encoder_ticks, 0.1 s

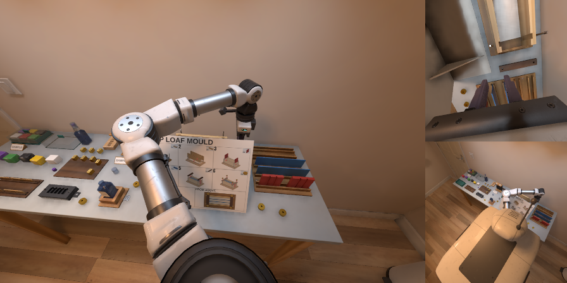R joints -44 101 84 102 78 95 32, 732 -61 1049, 0 3 -100, 100 0 0, 34. Torso joints 690. Base. Camera 252 8 1487, 73 7 -68, 10 -100 0
1543,3201,3006,3210,2938,3124,2408,34,690,0,0,2048

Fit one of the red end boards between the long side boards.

1605,3213,2990,3211,2918,3130,2334,34,688,0,0,2048
